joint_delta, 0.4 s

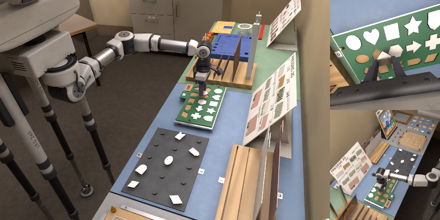R joints -87 94 96 80 84 85 8, 643 433 68, -1 -1 -100, -2 -100 1, 37. Torso joints 647. Base. Camera 896 -564 786, -33 70 -63, 93 37 -8

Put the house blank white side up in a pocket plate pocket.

R512483515459515483515463 B500500500
